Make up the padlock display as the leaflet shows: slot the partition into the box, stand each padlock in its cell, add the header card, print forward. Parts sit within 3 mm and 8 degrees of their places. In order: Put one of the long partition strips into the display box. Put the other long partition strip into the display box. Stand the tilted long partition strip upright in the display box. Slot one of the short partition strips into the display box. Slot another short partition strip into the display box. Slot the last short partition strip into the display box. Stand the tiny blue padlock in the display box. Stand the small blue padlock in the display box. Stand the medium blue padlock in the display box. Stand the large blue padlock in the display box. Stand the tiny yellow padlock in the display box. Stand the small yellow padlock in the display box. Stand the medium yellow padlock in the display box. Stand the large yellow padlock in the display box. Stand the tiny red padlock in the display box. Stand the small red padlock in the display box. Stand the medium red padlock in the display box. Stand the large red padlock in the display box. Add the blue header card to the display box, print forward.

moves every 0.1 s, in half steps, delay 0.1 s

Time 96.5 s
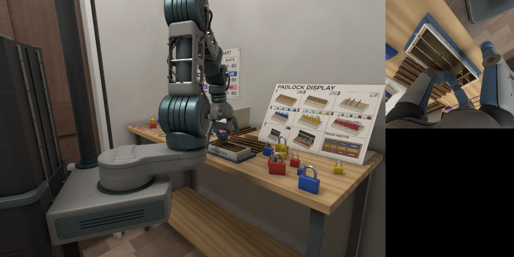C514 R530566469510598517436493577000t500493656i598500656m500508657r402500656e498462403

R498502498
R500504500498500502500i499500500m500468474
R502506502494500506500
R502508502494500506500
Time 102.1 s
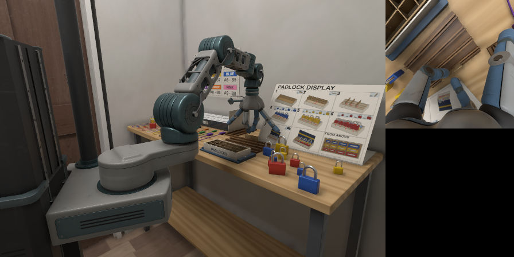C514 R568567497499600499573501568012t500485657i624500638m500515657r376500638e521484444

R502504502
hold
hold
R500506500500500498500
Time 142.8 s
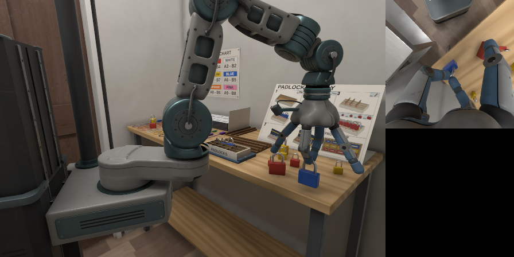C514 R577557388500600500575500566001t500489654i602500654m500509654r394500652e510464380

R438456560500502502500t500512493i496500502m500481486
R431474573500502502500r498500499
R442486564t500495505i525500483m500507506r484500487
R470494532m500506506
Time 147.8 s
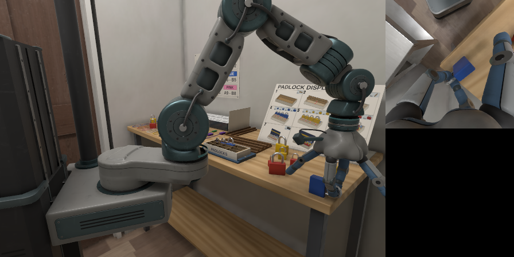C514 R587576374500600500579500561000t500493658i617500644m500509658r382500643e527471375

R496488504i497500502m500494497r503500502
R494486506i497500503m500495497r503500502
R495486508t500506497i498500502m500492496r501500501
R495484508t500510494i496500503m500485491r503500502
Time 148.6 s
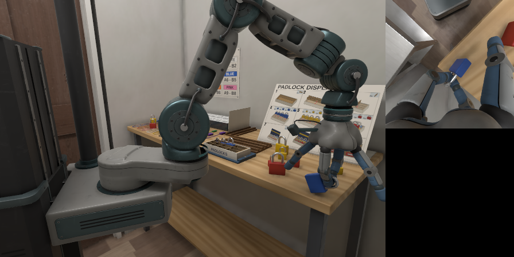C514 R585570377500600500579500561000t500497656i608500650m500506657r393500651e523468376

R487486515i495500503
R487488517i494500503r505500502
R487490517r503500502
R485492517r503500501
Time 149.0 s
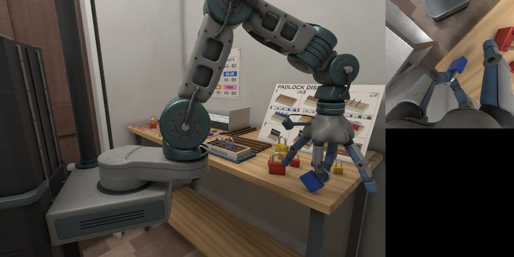C514 R582567380500600500579500561000t500496656i601500654m500506657r399500654e519467377

R485494517i497500501r503500501
R485496519r502500501
R487498519t500507496i498500501m500487493r502500501
R487498519t500506496m500488493r502500501
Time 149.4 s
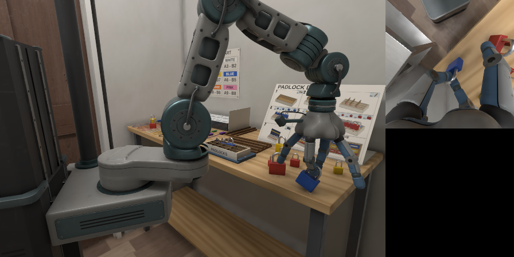C514 R579566384500600500579500561000t500495657i598500656m500508658r401500655e516466379

R487500517t500505497m500491495r501500500
R489502515i501500499r499500499
R489502513t500503499
R489502513i502500499
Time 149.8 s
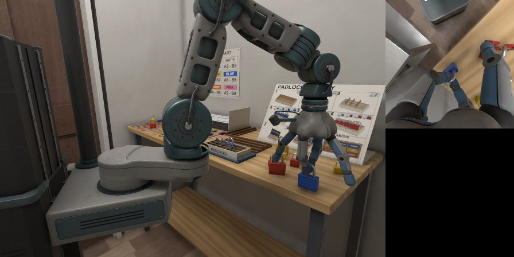C514 R576566388500600500579500561000t500497656i597500656m500504656r402500655e514465380

R491502513t500505498i501500500m500492496
R493502511t500507497m500491495r501500501
R495502508t500508495i499500501m500489493
Rt500509494m500486491
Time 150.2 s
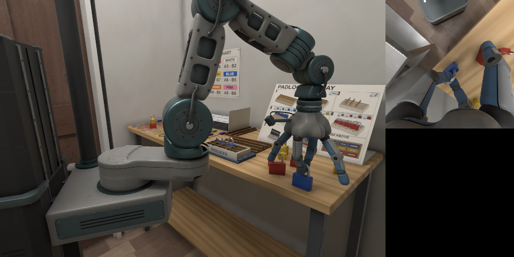C514 R574567390500600500579500561000t500496657i599500655m500505656r402500655e513465381

Rt500510493m500485490
Rt500511494i499500500m500484490
hold
Rt500503498i513500493m500493496r487500493
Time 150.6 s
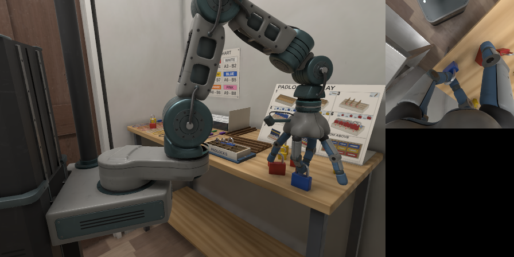C514 R574567391500600500579500561000t500497656i597500656m500505656r402500656e513464382

Rt500497501i518500489m500502501r485500491
Rt500487501i520500487m500513501r485500491
Rt500487501i514500490m500511501r486500490
Rt500491500i510500492r488500490
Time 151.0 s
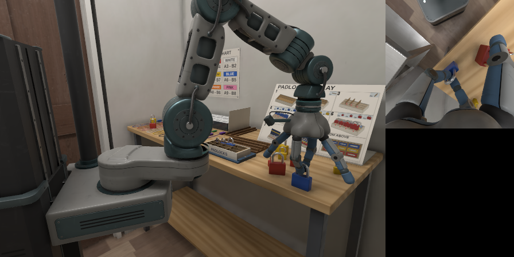C514 R574567390500600500579500561004t500488658i615500645m500512657r387500647e513464382

Ri506500495m500504500
Rr495500495
Ri502500498
hold
hold
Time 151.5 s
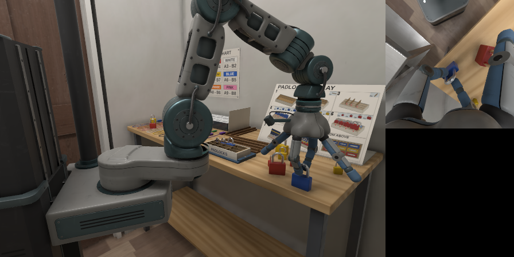C514 R574567390500600500579500561016t500482658i623500639m500518657r377500639e513464382

R500496500
R500490500500502500500
R500486502
R500486502500502500500
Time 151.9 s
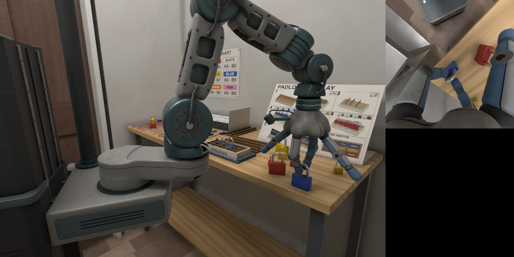C514 R574566391500600500580500560016t500482658i624500638m500518657r376500639e513464382

R502492500
hold
R500500500
hold
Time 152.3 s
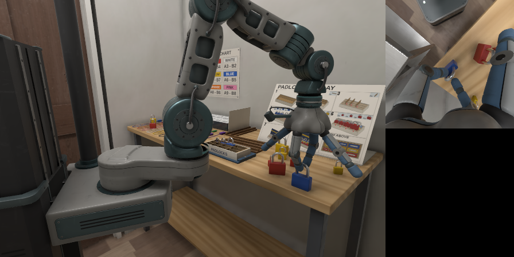C514 R574564391500600500580500560016t500482658i624500638m500518657r376500639e512464382

Rt500505500m500495500
hold
Rt500502500m500497500
Rt500506497i498500502m500492496r501500501
Rt500501500i501500500m500499500r500500499
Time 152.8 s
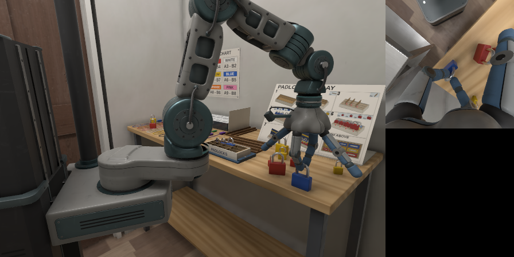C514 R574564391500600500580500560008t500486658i624500638m500514657r376500639e512464382

hold
Rt500501499i500500499m500498499r500500499
Rt500505497i497500503m500492496r502500502
Rt500507496i493500506m500490495r504500504
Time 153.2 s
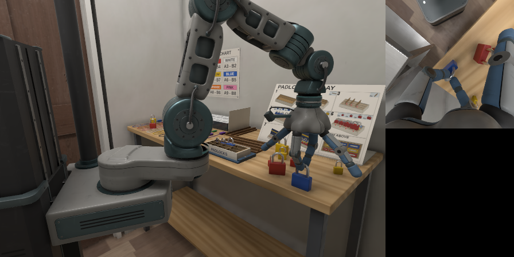C514 R574564391500600500580500560006t500488657i624500638m500512657r377500638e512464382

Rt500507497i493500506m500490495r506500505
Rt500511494i493500506m500483490r507500505
R500494500t500514492i493500505m500479487r507500505
R496478502t500514492i493500505m500479487r507500505
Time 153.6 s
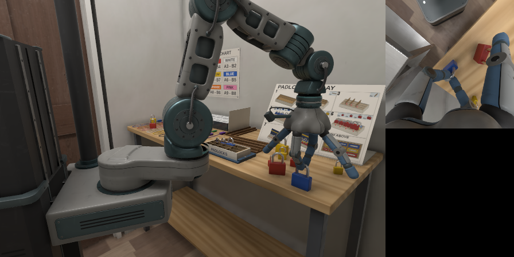C514 R574564391500600500580500560002t500490656i616500645m500511656r384500644e512464382

R491460509i493500505m500479487r506500504
R470452530i493500505r506500504
R447452552i493500504r506500504
R432464567i497500502r505500503
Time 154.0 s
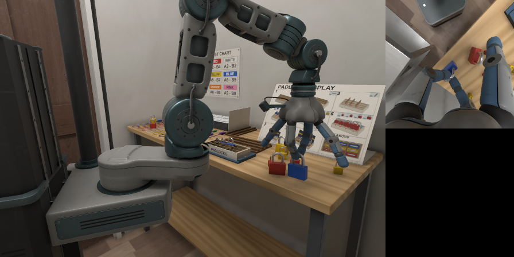C514 R570556395500600500580500560001t500490656i608500651m500510656r391500649e506463382

R429476573r505500503
R433486581500498502500i498500501r505500503
R440488586i499500500r505500503
R450488594500498502500
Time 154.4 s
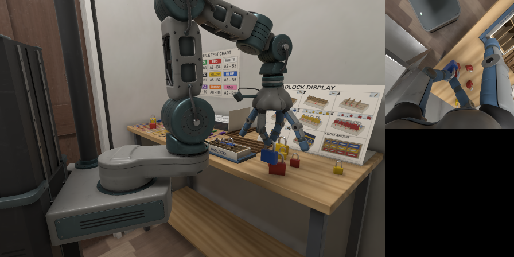C514 R556552411501600500580500560001t500490656i605500653m500510656r396500652e493462385

R463488597i498500501r505500503
R475488602i496500502
R483490603
R489490605500498500500
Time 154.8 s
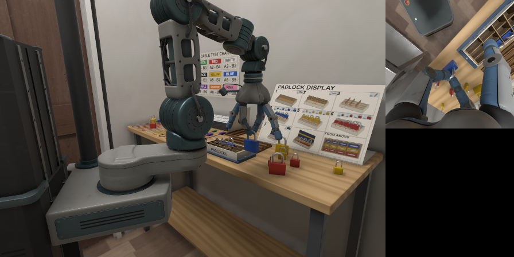C514 R548549432500600499580500560001t500490656i602500654m500510656r401500655e492462391

R493494605i497500501
R495504597502498500500
R496516582i497500501r501500500
R498526554
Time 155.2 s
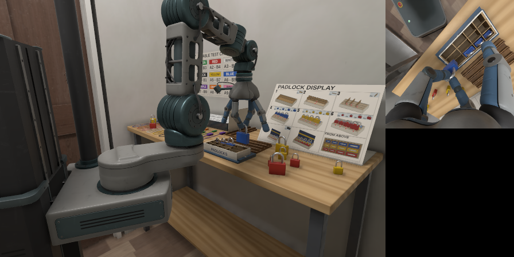C514 R547549453500600499579501561001t500490656i599500655m500510656r402500656e497462404

R500530526
R498520506
R500506500
R500498500
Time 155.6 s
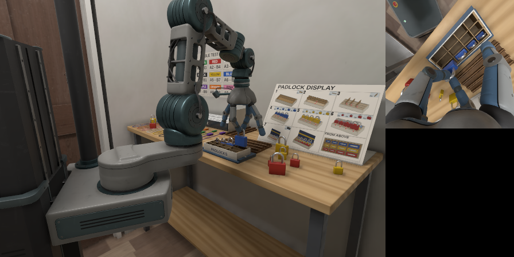C514 R546554459500600500579500561001t500490656i597500656m500510656r403500656e500463410

hold
hold
hold
R500502500
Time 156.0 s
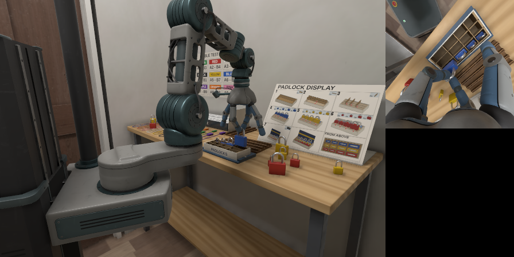C514 R546554459500600500579500561001t500490656i597500656m500510656r403500656e500463410

R500506500500498500500
R500508500
R500510500
R500510498
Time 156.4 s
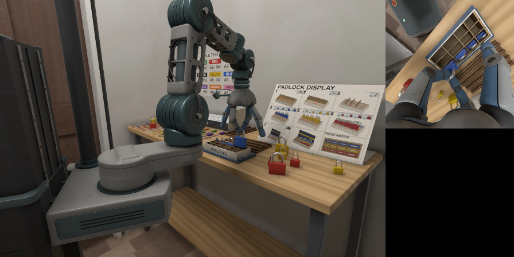C514 R546556459500600500578500562001t500490656i597500656m500510656r403500656e500463411

R500510498
R500510500
R500510500
R500510500
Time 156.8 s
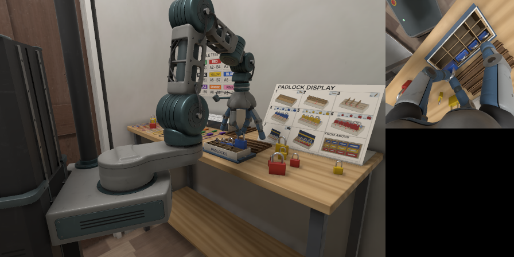C514 R546558459500600500578500562001t500490656i597500656m500510656r403500656e501463411

R500510500
R500510500
R500512500
R500512500
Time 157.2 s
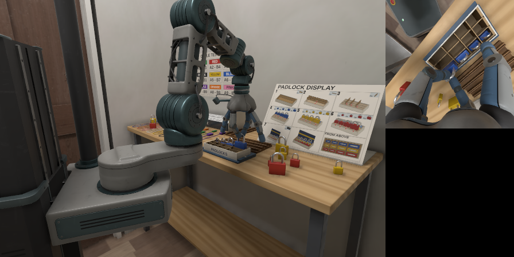C514 R547561459500600500578500562001t500490656i597500656m500510656r403500656e502463412

R500510500
R498508500
R498506500
R500504500
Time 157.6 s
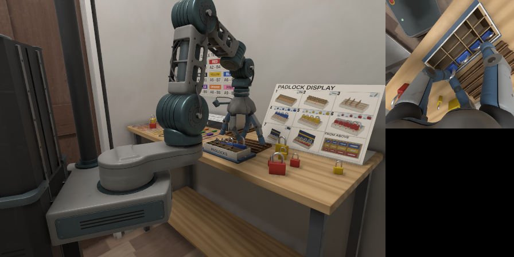C514 R546563459500600500578500562001t500490656i597500656m500510656r403500656e503464413

hold
hold
Rt500503497m500492495
Rt500494499m500504500
hold
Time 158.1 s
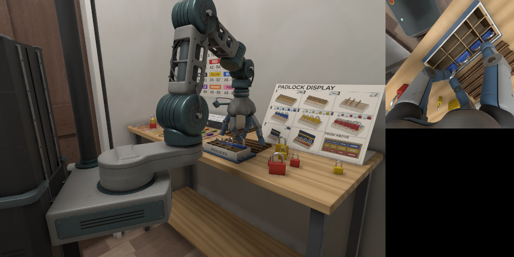C514 R546564459500600500578500562002t500490656i597500656m500510656r403500656e503464413

Rt500494499m500504500
Rt500495500
Rt500497502m500499501
Rt500498502m500496500
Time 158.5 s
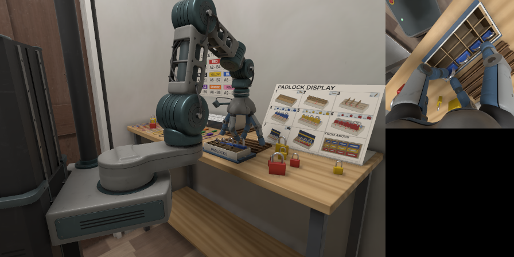C514 R546564459500600500578500562013t500482655i597500656m500514656r403500656e503464413

Rt500499502
Rm500498501
Rm500500501
hold
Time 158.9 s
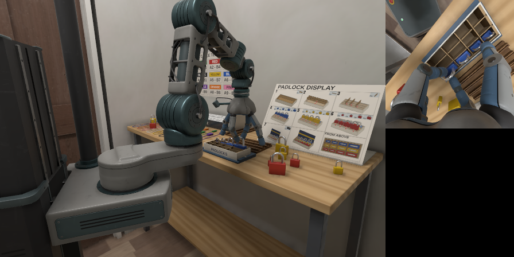C514 R546564459500600500578500562012t500480657i597500656m500511656r403500656e503464413

hold
R500496500t500504500i522500487m500504500r478500486
R500486498i521500487r478500487
R506470496500496500500i519500488
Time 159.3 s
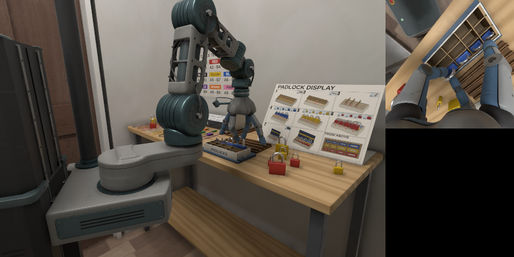C514 R546563459500600500578500562012t500482658i607500651m500513657r393500650e503464413

R517460489500494500500i512500490r490500493
R546474469498488500500r493500494
R573494447498480498500
R588504436498478498500
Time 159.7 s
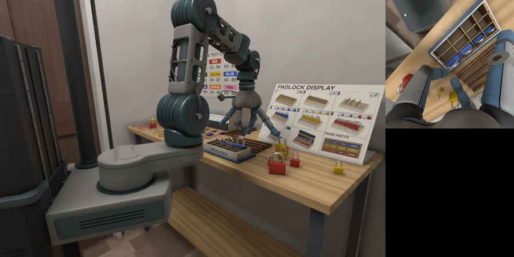C514 R553557454500600499574500568012t500484657i623500639m500515657r378500640e503463410

R592506434498478498500
R592506434498478496500
R590506434498476496500
R590506434498476496500
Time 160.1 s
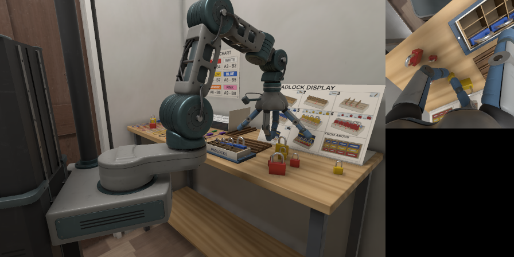C514 R572558440502600498561500579013t500484657i624500638m500515657r376500638e513466407

R590506436498478496500
R590506436498478496500
R590506436500478496500
R592506434500478496500
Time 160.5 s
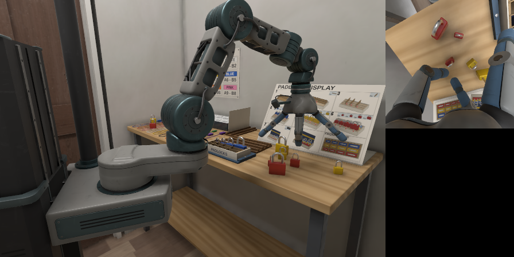C514 R592560426504600497546501589013t500484657i624500638m500515657r376500638e524470403

R590506434500478494500
R586506438498478494500
R577508447498480496500
R554518462500486496500
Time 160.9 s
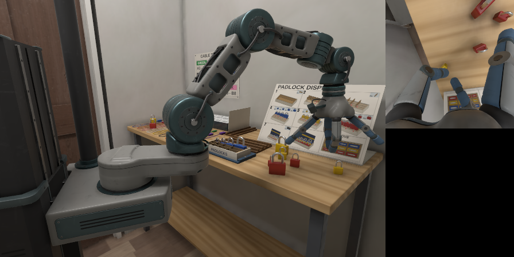C514 R610561412506600497531500595013t500484657i624500638m500515657r376500638e537478398

R529524480500492496500
R512516493
hold
hold
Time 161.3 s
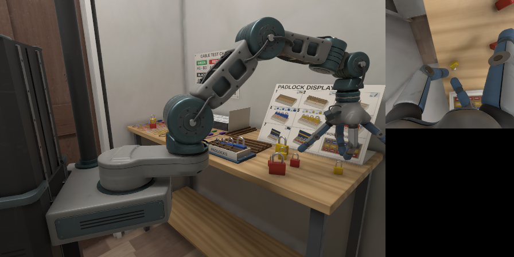C514 R616565408508600498526500597013t500484657i624500638m500515657r376500638e542483396

hold
hold
hold
R488512507
R479526511
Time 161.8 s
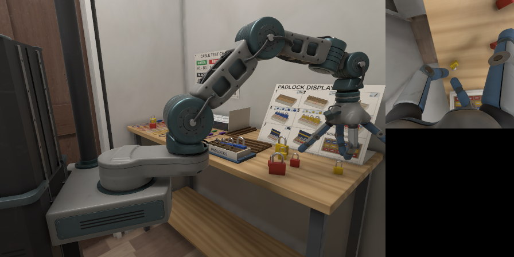C514 R616565408508600498526500597013t500484657i624500638m500515657r376500638e542483396

R483534509
R494534502
R500526500
R500514500
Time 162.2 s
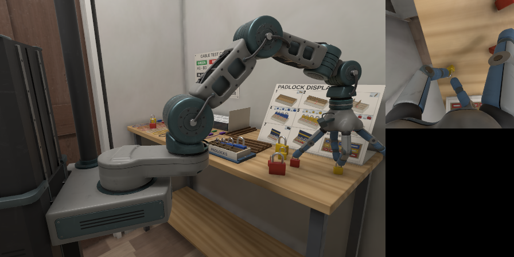C514 R613571410508600498526500597013t500484657i624500638m500515657r376500638e542482397

R500504500
hold
hold
R500500500t500505500m500495500
hold
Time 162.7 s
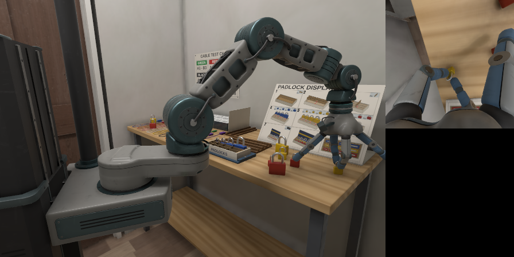C514 R613573410508600498526500597013t500484657i624500638m500515657r376500638e542483397

Rt500505500m500495500
Rt500505500m500495500
Rt500505500m500495500
Rt500502500m500499500
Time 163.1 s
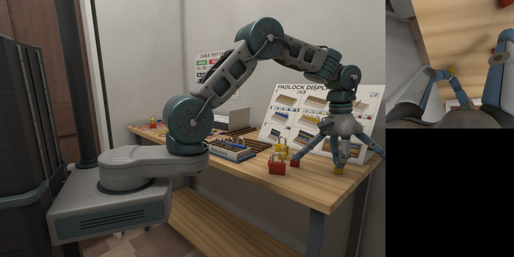C514 R613573410508600498526500597001t500490658i624500638m500510657r376500638e542483397

Rt500504497i499500501m500493496r502500501
Rt500508495i496500504m500488493r507500506
Rt500510494i493500506m500485491
Rt500508495i493500506r507500505
